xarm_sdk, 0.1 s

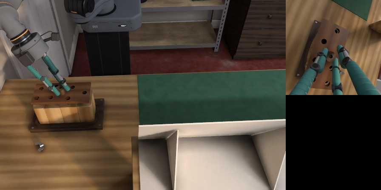R 620 -101 1018, 18 43 -88, 39 79 47, 31. Base. Camera 1332 154 1718, -69 3 -73, 4 100 -1
arm.set_servo_cartesian([619.7, -100.8, 1018.1, 152.3, -1.6, 154.7])
arm.set_gripper_position(206)
base.move(0.0, 0.0, 0.0)

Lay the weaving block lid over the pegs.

arm.set_servo_cartesian([618.7, -100.7, 1013.2, 152.3, -1.6, 154.6])
arm.set_gripper_position(0)
base.move(0.0, -0.1, 0.0)
